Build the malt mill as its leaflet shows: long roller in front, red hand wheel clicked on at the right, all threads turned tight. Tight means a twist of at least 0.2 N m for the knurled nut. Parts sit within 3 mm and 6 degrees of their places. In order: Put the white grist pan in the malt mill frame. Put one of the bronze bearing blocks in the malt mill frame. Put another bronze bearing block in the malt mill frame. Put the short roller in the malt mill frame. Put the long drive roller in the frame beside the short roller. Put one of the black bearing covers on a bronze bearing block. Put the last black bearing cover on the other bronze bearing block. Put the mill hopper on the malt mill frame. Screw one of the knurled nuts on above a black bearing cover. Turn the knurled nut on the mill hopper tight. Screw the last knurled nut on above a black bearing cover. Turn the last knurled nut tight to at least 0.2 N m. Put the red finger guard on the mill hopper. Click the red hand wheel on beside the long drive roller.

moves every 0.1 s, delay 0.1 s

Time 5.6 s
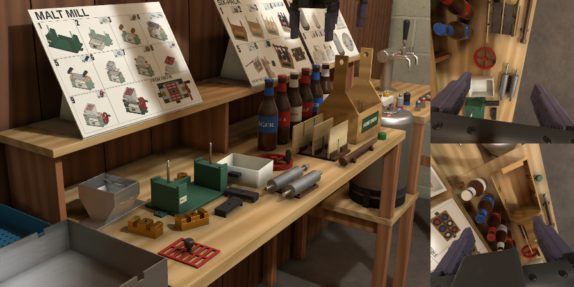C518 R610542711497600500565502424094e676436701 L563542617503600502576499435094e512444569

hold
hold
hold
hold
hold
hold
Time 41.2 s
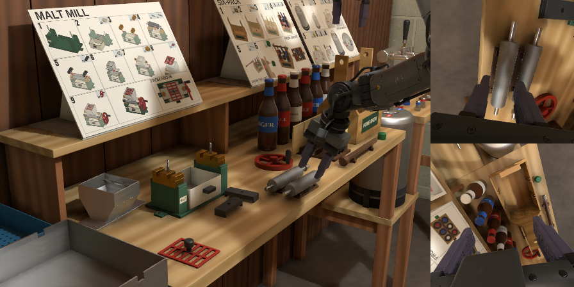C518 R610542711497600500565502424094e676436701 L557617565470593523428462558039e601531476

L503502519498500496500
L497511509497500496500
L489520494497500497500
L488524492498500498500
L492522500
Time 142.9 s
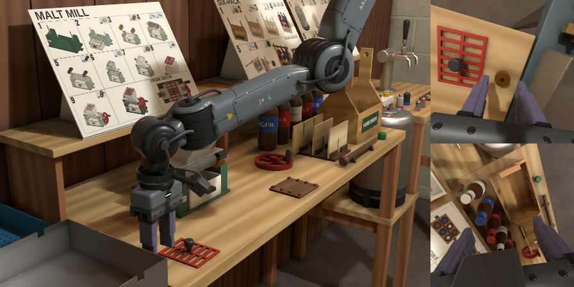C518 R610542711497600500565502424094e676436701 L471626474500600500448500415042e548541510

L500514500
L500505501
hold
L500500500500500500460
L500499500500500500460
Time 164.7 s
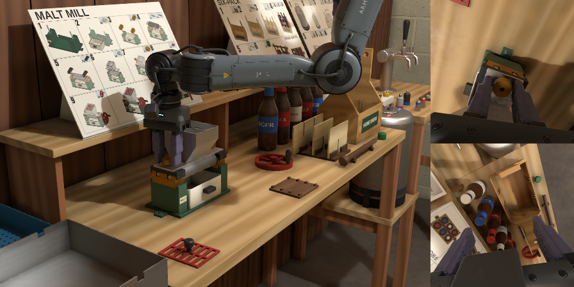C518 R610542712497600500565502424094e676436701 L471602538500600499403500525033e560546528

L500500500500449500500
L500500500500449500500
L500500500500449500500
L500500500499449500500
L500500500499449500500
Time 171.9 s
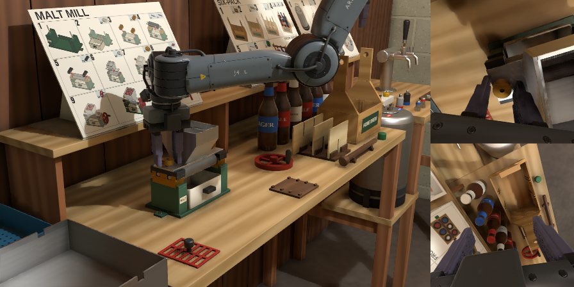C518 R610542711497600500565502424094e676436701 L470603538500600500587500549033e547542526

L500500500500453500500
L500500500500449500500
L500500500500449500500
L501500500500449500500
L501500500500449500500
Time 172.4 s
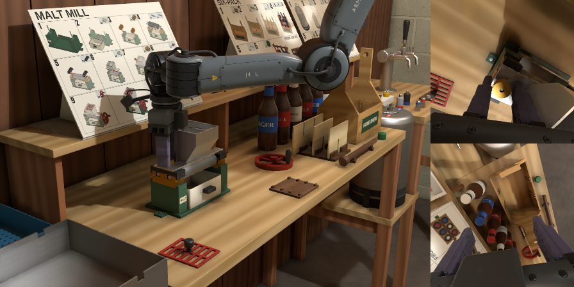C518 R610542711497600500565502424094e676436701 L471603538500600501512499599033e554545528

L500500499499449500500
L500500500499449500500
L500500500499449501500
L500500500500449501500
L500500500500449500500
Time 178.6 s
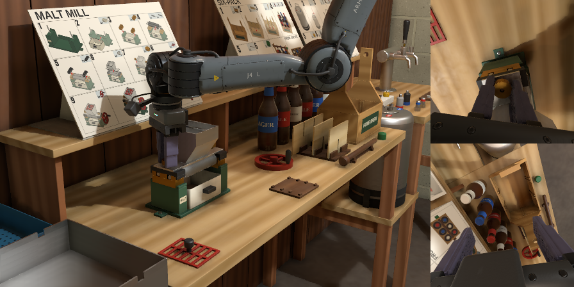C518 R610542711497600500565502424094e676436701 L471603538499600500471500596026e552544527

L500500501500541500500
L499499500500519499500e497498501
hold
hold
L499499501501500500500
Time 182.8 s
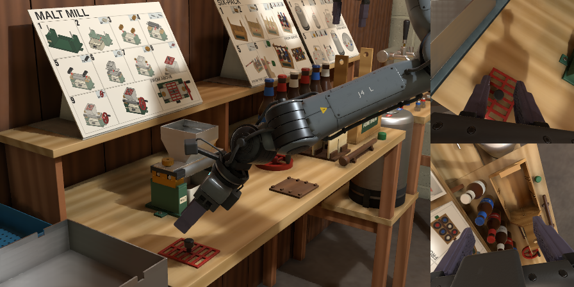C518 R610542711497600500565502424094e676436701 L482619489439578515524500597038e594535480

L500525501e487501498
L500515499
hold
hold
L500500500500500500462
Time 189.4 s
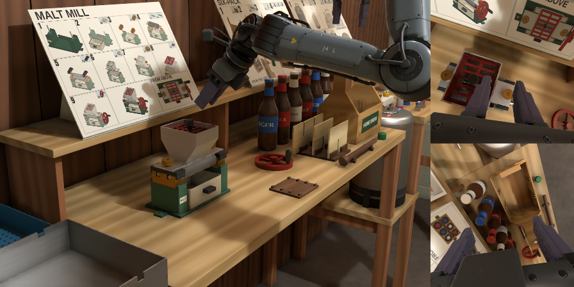C518 R610542711497600500565502424094e676436701 L494575569449578536555498583037e585541487

L534520541501523500500e498499498
L533522538501523501500e496499498
L533524536501523501500e494501500
L533527535502523501500e492502503
L532528534502523501500e490503506
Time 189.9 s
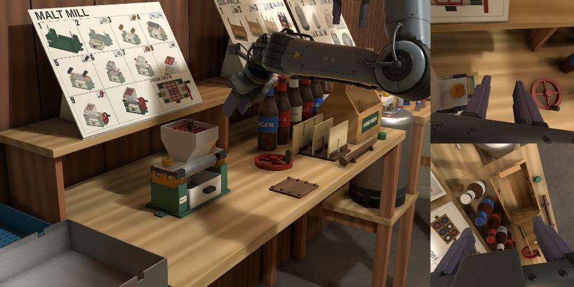C518 R610542712497600500565502424094e676436701 L513587589468577556585498552037e582541488

L532529533501523501500e479502505
L531529533501523500500e469500504
L531530532501523500500e460498506
L531530533501523501500e454497510
L529530532501523501500e452497518
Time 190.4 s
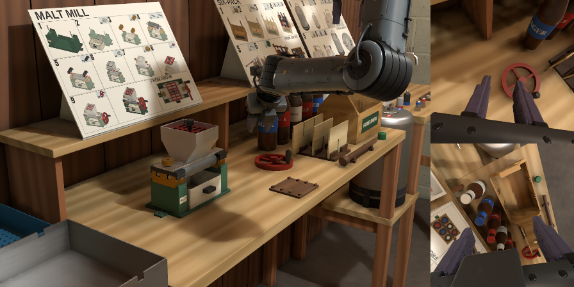C518 R610542711497600500565502424094e676436701 L530604608493575566599499511037e565541492

L527529532501522500500e455497525
L522524527501519500500e461497527
L517518521501514500500e470496524
L508509511500508500500e483497515
L502502504e494499505
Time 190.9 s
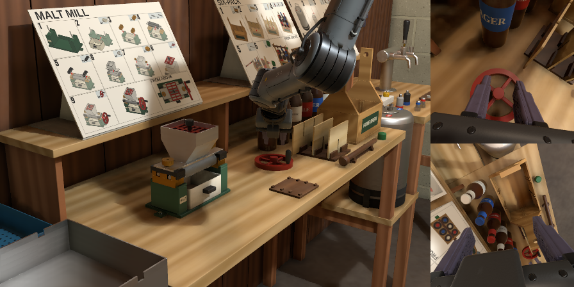C518 R610542712497600500565502424094e676436701 L541615620513574566598500481037e547539504

Le498500500
hold
L499502500
L499512500e493497505
L500523501500501500500e487496510
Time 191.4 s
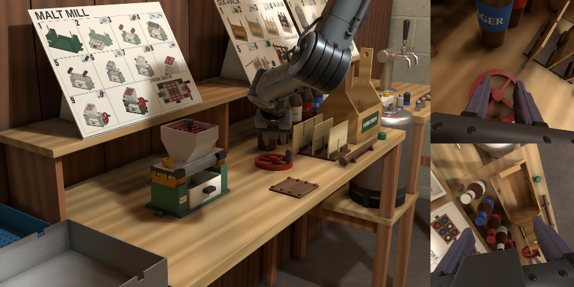C518 R610542711497600500565502424094e676436701 L541617620513574566598500481037e546539505

L499527501e488497513
L500525500e492499512
L500515499
hold
hold
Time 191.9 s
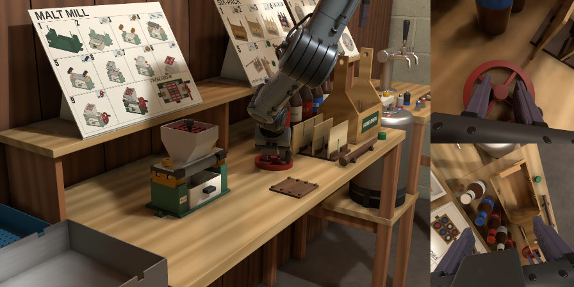C518 R610542711497600500565502424094e676436701 L541627621514574566598500480037e542538510

L500500500500500500464
hold
hold
hold
hold
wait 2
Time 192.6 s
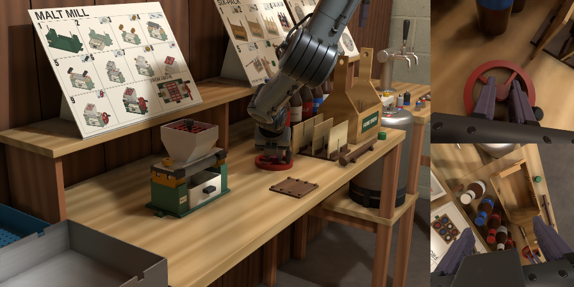C518 R610542712497600500565502424094e676436701 L541627621514574566598500480023e542538510

hold
L498491498498500503500
L496483494495499506500
L491483489490497510500
L489486485486496514500
L487487484485497515500
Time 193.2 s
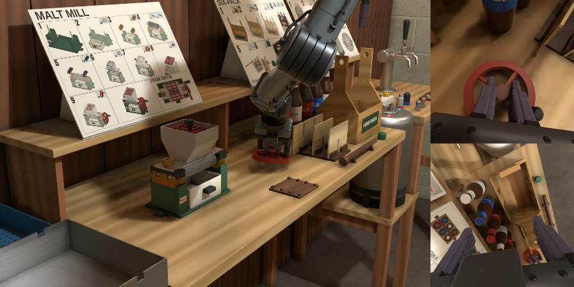C518 R610542711497600500565502424094e676436701 L538621616500584555598512482023e540536505

L486487483485496516500e485491501
L485487482485496516500e478487507
L485487482484496516500e481489510
L484489481484496516500e483491514
L484490481484496516500e486494515
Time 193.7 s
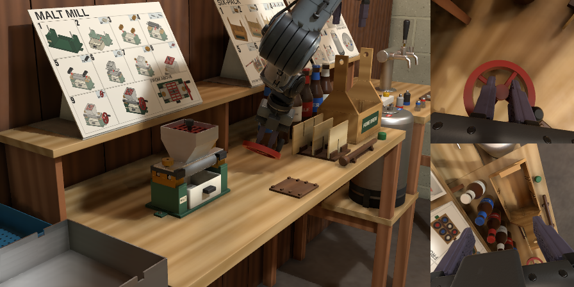C518 R610542711497600500565502424094e676436701 L530614606470591528592536482023e531530509

L482491481484496517500e489495517
L482492481484496517500e493498518
L481494481484496516500
L481496481485496516500
L481498480484496517500
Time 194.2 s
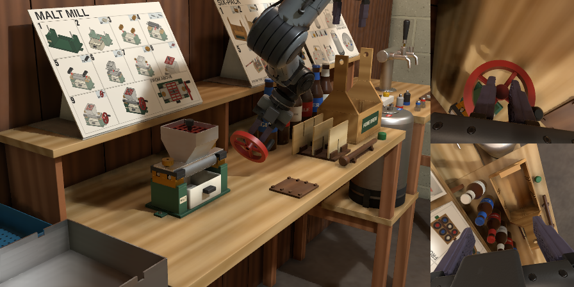C518 R610542712497600500565502424094e676436701 L520610595442581500579556475023e527529518

L481499481484496517500
L481500482484496516500
L481501482484496516500
L483502483485496516500
L485502485487496515500
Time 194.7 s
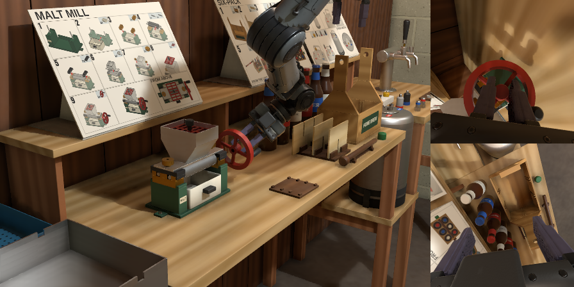C518 R610542712497600500565502424094e676436701 L509611585421556474561569462023e529531529

L491501491492497509500
hold
L500500499499500500500
hold
hold
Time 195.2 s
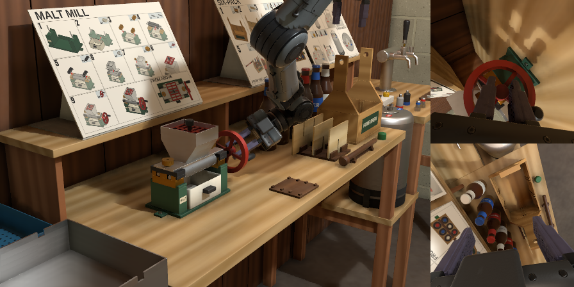C518 R610542711497600500565502424094e676436701 L507611583418547469556571458023e530532532

L498499498499500499500
L497499496498500498500
L496500496
L497500497
L498499497
L498499497
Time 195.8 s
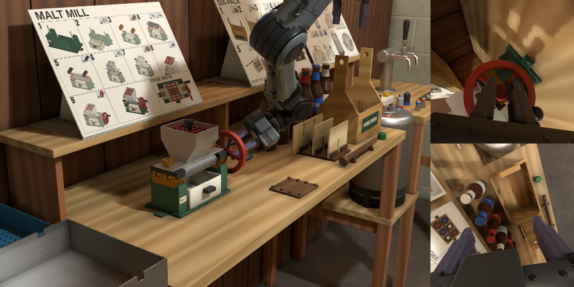C518 R610542712497600500565502424094e676436701 L506611581418548468558569457023e530531530

L498500498
hold
hold
L498500497
L496500493
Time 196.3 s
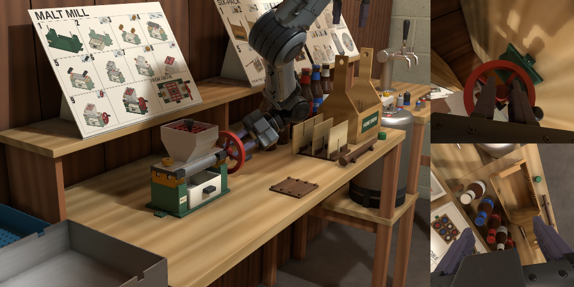C518 R610542712497600500565502424094e676436701 L505611581418548468558569457023e529531530

L494500492
L494500492
L495500493
L494500492
L492500489499500500500
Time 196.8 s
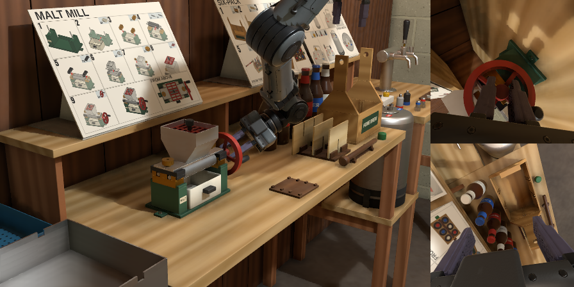C518 R611541712497600500565502424094e676436701 L503611578419549469558569457023e527530527

L491500487
L489500485
L488500484
hold
hold
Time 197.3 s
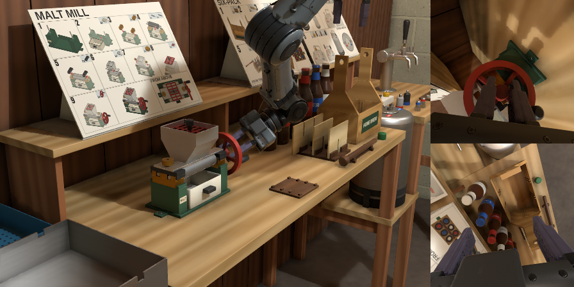C518 R611541712497600500565502424094e676436701 L503611578419550470558569457023e526529525

L493500491
L497500496
L500500500
L503500503
L504500505
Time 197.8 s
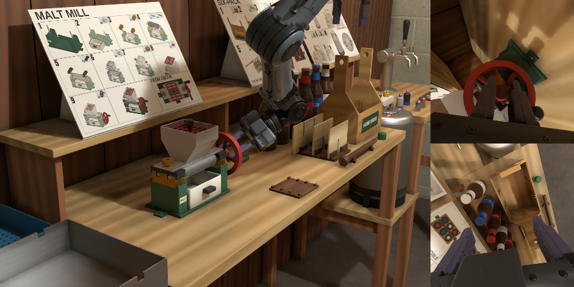C518 R610542711497600500565502424094e676436701 L503611578419549468558569457023e528530527

L505500506
hold
hold
L502500501
L499500498
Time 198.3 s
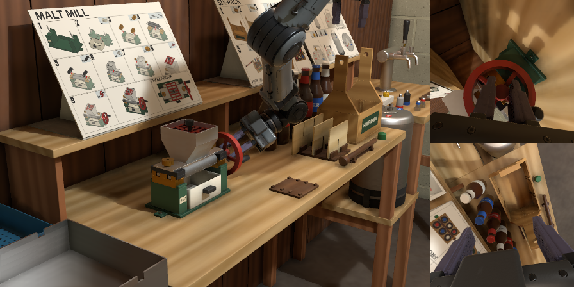C518 R610542711497600500565502424094e676436701 L503611578419548467558569457023e528531528

L499500498
L499500498500501500513
hold
hold
hold
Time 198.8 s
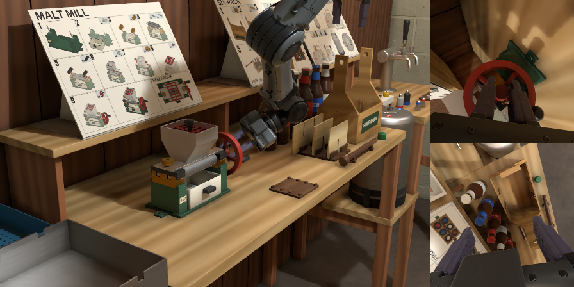C518 R610542712497600500565502424094e676436701 L503611578418549469558569457029e528530527

hold
hold
L501499501
L509495504
L519489507
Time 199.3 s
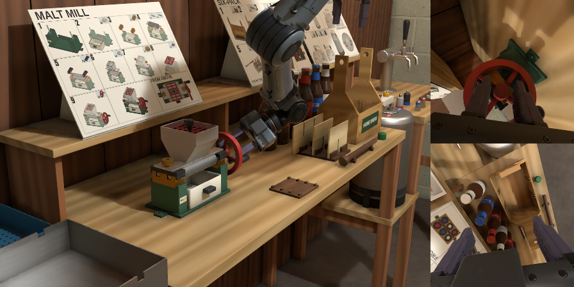C518 R610542711497600500565502424094e676436701 L504610578418548469558569456036e528530527

L528481507502500496500e505504489
L532474505503499492500e506504479
L531469500505499487500
L529468498506500484534
L523472496505500486500
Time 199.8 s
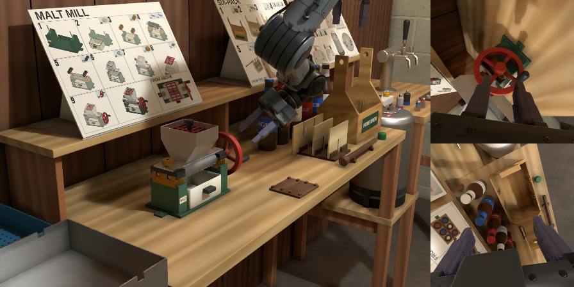C518 R610542711497600500565502424094e676436701 L520595580429565472570560461036e533533514

L517479497504500490500
L510488499503500495500
hold
hold
hold
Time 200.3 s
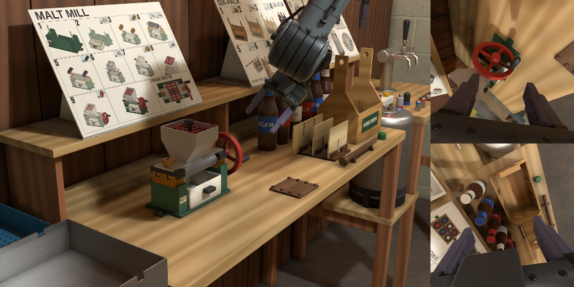C518 R610542712497600500565502424094e676436701 L525590579436572475575555464070e537534507

hold
hold
hold
hold
hold
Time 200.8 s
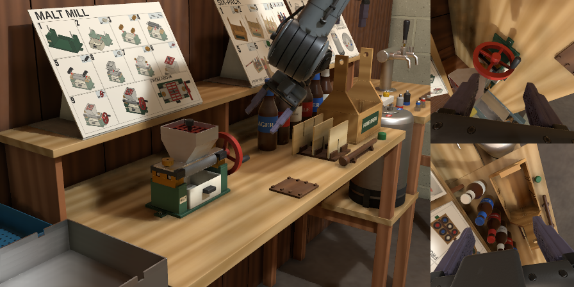C518 R610542711497600500565502424094e676436701 L525590579435572475575555464070e537534508

hold
hold
hold
hold
hold
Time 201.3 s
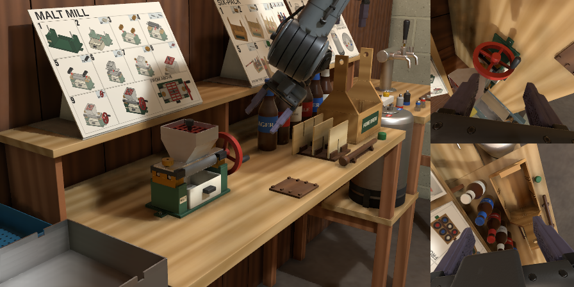C518 R610542711497600500565502424094e676436701 L525590579435572475575555464070e537534508

done
